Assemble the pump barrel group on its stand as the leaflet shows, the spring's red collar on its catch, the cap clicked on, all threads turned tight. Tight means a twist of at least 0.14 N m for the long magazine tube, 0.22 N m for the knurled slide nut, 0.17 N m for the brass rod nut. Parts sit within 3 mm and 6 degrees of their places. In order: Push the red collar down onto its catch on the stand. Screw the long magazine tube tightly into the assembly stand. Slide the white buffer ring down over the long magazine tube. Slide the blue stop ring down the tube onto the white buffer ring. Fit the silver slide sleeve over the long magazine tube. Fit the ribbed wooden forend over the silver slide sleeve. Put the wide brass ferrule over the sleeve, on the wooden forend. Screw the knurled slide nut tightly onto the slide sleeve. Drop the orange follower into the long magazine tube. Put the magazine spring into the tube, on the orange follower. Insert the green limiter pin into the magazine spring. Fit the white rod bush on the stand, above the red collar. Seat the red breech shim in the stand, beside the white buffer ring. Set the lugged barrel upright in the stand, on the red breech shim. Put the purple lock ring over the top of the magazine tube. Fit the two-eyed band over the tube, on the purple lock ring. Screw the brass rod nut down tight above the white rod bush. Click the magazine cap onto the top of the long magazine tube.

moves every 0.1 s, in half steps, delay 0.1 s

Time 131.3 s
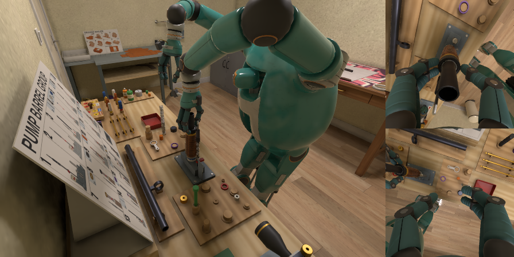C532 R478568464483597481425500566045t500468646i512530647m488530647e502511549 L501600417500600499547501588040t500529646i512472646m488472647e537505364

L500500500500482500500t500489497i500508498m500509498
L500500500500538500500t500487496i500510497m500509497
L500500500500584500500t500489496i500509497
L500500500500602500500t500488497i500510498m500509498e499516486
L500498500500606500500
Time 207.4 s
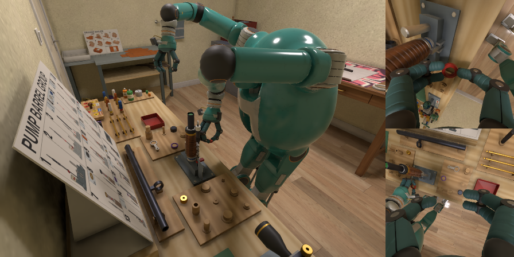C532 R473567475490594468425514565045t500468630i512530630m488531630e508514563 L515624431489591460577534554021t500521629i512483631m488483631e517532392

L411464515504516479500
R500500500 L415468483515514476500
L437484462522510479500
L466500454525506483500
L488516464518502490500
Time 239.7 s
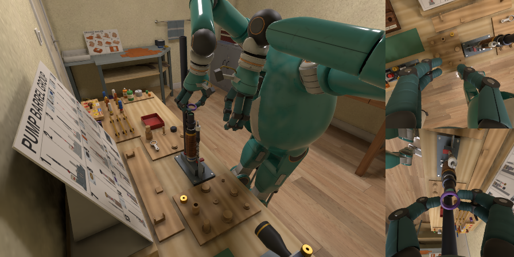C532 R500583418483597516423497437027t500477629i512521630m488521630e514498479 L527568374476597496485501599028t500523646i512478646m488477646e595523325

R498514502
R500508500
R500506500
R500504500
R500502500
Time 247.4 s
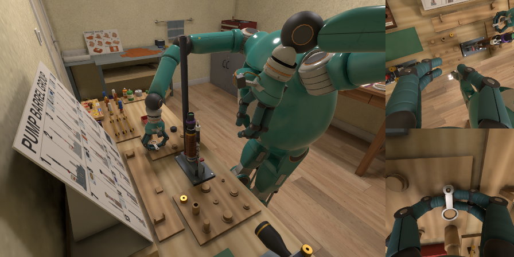C532 R458647446493600497413493451013t500484630i512514631m488514631e491543500 L535567363468594509485485598028t500523646i512478646m488477646e625509336

Rt500504500i500495500m500495500
Rt500501499i500498499m500498499
Rt500506496i500495497m500495497
Rt500511492i500492494m500492494
Rt500512492i500491494m500491494
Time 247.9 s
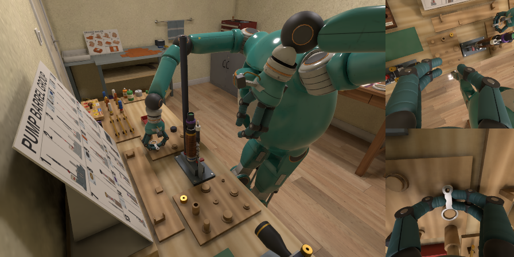C532 R458647446493600497413493451008t500486629i512511631m488511630e491543500 L535567363468594509485485598028t500523646i512478646m488477646e625509336

Rt500512493i500489494m500490494
Rt500511494
hold
hold
R500486500
R500472498
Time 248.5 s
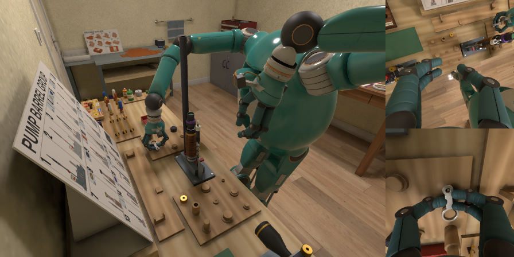C532 R458647446493600497413493451007t500487628i512511631m488511630e491543500 L535567363468594509485485598028t500523646i512478646m488477646e625509336

R505452487499500496500
R515436472500500492500
R516418460502500491500
R519410453502500489500
R516406452502502489500e512458471
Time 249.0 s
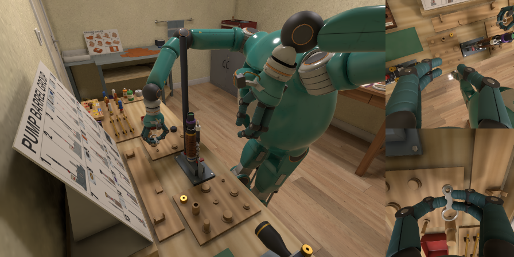C532 R461630439498600498413497451006t500487628i512510631m488511630e492533498 L535567363468594509485485598028t500523646i512478646m488477646e625509336

R514406452502502491500e515458466
R514404450e518460468
R516404450499500496500e520462467
R518406449
R522410448
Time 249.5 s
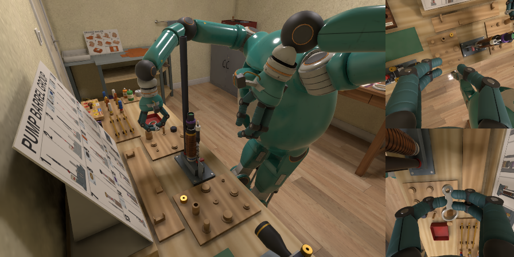C532 R465604426504600498412503452006t500487628i512510631m488511630e497522489 L535567363468594509485485598028t500523646i512478646m488477646e625509336

R526412450
R533412452498500502500
R544412454497500505500t500510496i500489493m500489495
R552416456497502507500
R565428460498502511500
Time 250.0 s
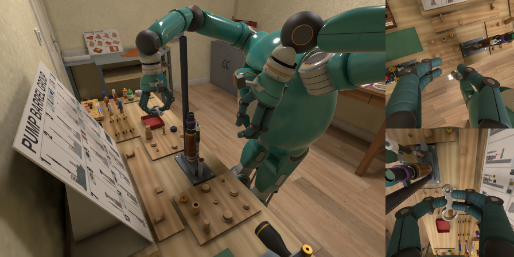C532 R474580413502600497412500452007t500487629i512510631m488510631e504511482 L535567363468594509485485598028t500523646i512478646m488477646e625509336

R579442465497500513500e540432494
R590472479495500517500
R597504494494500522500
R580540512493500524500
R558560523493500524500
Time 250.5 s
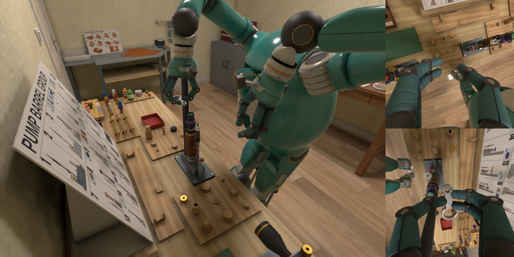C532 R497572407485599493413483453006t500487629i512510631m488510631e514493484 L535567363468594509485485598028t500523646i512478646m488477646e625509336

R533558522495500515500
R517544511497500507500
R505528503
R500514502
R500508502e505498495
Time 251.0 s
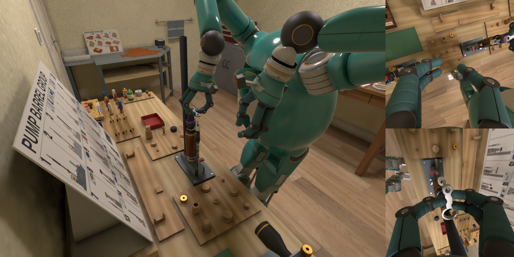C532 R503584410475596489416473454006t500487629i512510631m488510631e516492483 L535567363468594509485485598028t500523646i512478646m488477646e625509336

R500506500e505498495
Rm500489493
R500504500
R500502500
hold
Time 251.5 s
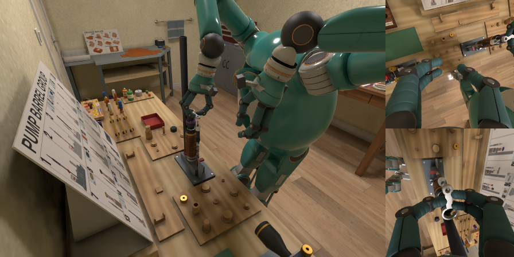C532 R503586411475596489416473454006t500487629i512510631m488510631e517492482 L535567363468594509485485598028t500523646i512478646m488477646e625509336

hold
R502502500503502505500
R502506500506504511500
R500506500506504511500
R500506500506504509500
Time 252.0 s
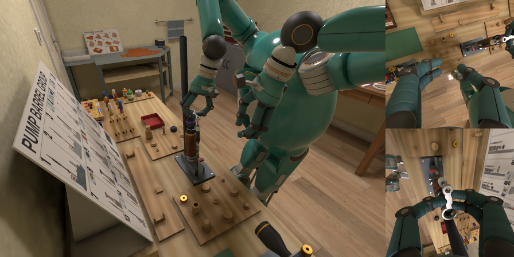C532 R503587411470595492416470454006t500487629i512510631m488510631e520491479 L535567363468594509485485598028t500523646i512478646m488477646e625509336

R500508502
R500510500
R500510500
R500508500
hold
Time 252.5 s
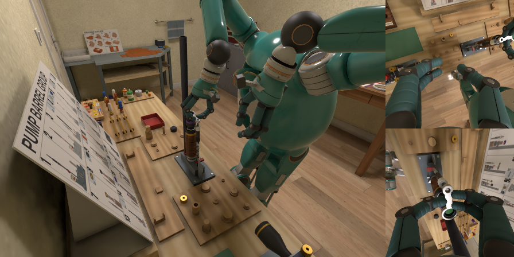C532 R503589411467594495417468455006t500487629i512510631m488510631e521492476 L535567363468594509485485598028t500523646i512478646m488477646e625509336

R500502500
hold
hold
R500506500
R500514500
R500518500
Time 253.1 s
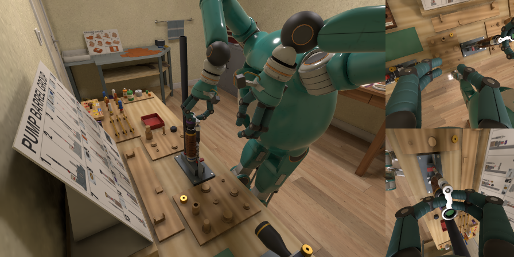C532 R503590411467594495417468455006t500487629i512510631m488510631e521493476 L535567363468594509485485598028t500523646i512478646m488477646e625509336

R500516500t500508496i500491494m500491494
R500510500t500503499i500497498m500497498
Rt500499500i500501500m500501500
Rt500498500i500502500m500503500
Rt500496500i500503500m500504500
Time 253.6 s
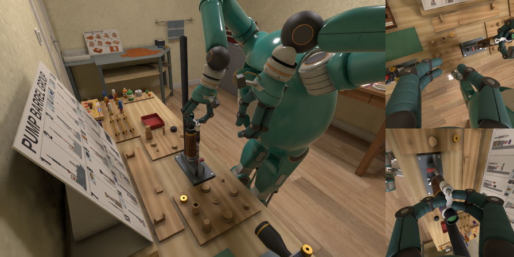C532 R503593411467594495417468455008t500486629i512512631m488511631e520494475 L535567363468594509485485598028t500523646i512478646m488477646e625509336

Rt500495500i500504500m500504500
hold
Rt500499500i500503500m500503500
Rt500501500
hold
hold
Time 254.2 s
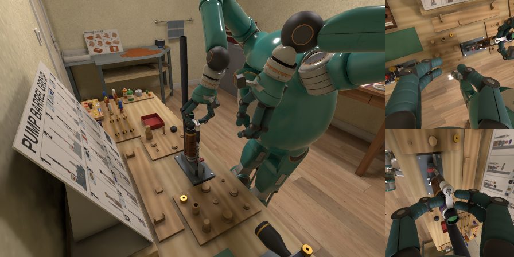C532 R503593411467594495417469455017t500482629i512516631m488516631e520494475 L535567363468594509485485598028t500523646i512478646m488477646e625509336

hold
R502478500 L484520503500500498500
R502454500500502500500 L467542509499502496500
R490434492502512491500 L452564514499504496500
R472426485505522485500 L442578516497504495500
R448428486504534481500e487516497 L438584517497504495500
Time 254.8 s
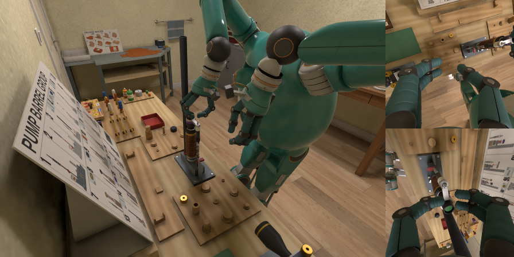C532 R502582410471596498413472460017t500482629i512517631m488517631e519492478 L527578365471595509487487598028t500523646i512478646m488477646e608518328

R429434490502546479500 L438586517497504495500
R415452505498554482500 L444586516496504493500
R409472525493558485500 L446588515496506493500
R414486549488562492500 L446590515496506493500
R427496570485560497500 L448588515494506491500e421568512
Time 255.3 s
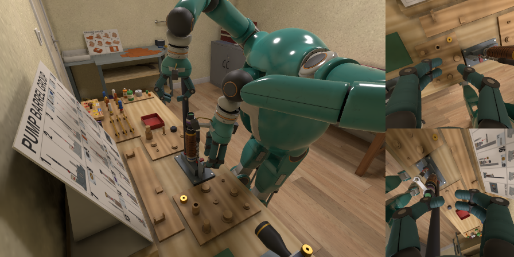C532 R481569412488599505401488506017t500482629i512517631m488517631e512499480 L511602369479597508491490599028t500523646i512478646m488477646e583541324

R446500585484552499500 L448588513493508487500
R460502594482546500500e484462599 L447588509493510485500
R471502598482538502500e495458605 L449592509492510483500
R479500603480534504500 L455590507492510481500
R483498604480530504500 L468576505492508483500
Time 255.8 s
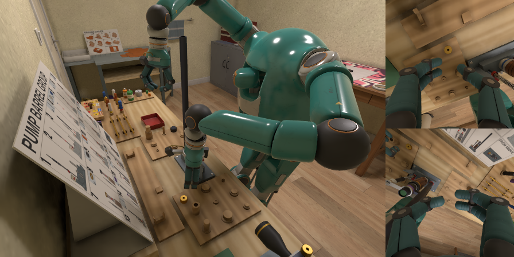C532 R469569436488599494413493549017t500482629i512517631m488517631e508490508 L498627372494600503499497600028t500523646i512478646m488477646e561559332

R488496599480524504500 L480554504494506489500
R492496579484518503500 L492530502497504495500
R495498556490514502500e515490560
R496498529496506501500e510492529 L500502498
R498498511498502500500 L500502498500500500500
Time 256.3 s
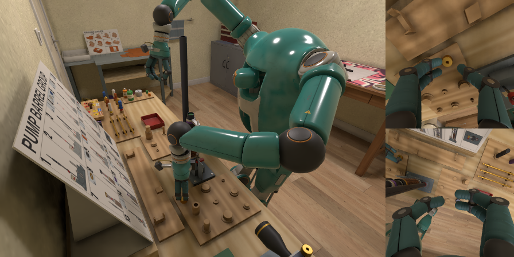C532 R466568457482597482425499566017t500482629i512517631m488517631e512486529 L494637373501600500503500600028t500523646i512478646m488477646e556563336

L500502500
hold
hold
R500500500
Rt500500501
Rt500493507i500507506m500507506
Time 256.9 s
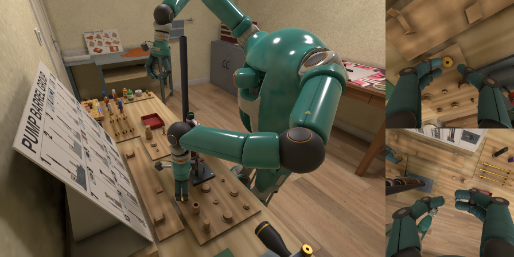C532 R466568458482597481425499566017t500482629i512517631m488517631e512486530 L494637372502600500503500600028t500523646i512478646m488477646e556563336

Rt500476516i500524515m500524515
Rt500458517i500544517m500544517
Rt500456510i500549509m500549509
Rt500468502
Rt500480497i500517497m500517497
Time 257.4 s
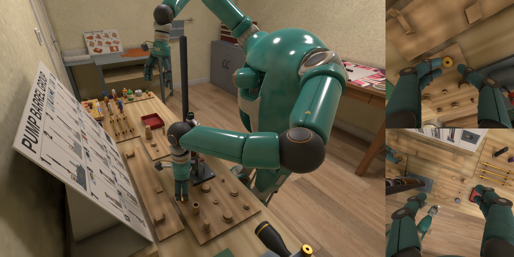C532 R466568458482597481425499566117t500434648i512568648m488568648e512486530 L494637372502600500503500600028t500523646i512478646m488477646e556563336

hold
hold
Ri500501500m500501500 L501508496504500501500
L501516494511500504500
L503520493513500503500
